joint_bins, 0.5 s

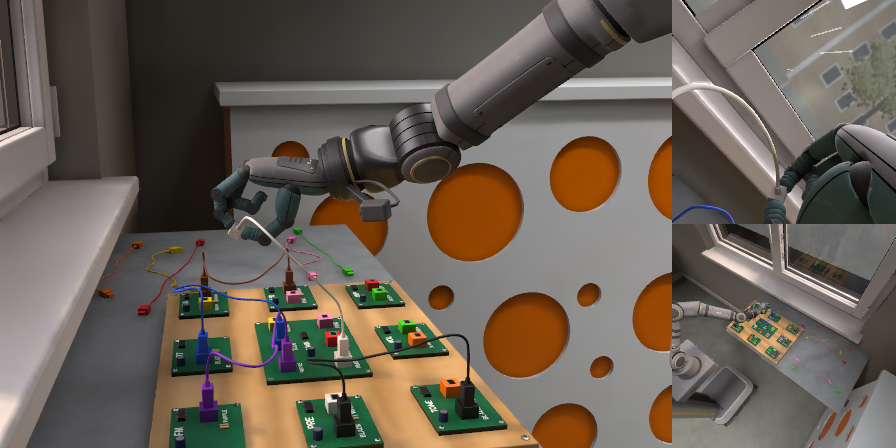R joints -23 42 -49 103 -19 -30 40, 643 -164 955, 54 -23 -81, 80 -15 58, 3, tips 15 27 91, 15 48 92, 6 37 53. Torso joints 509. Base. Camera 671 601 1133, -17 -96 -22, -98 18 -1

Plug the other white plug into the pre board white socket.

66 134 94 150 227 159 129 0 128 128 128 128 128 128 128 128 128 128 128 128 128
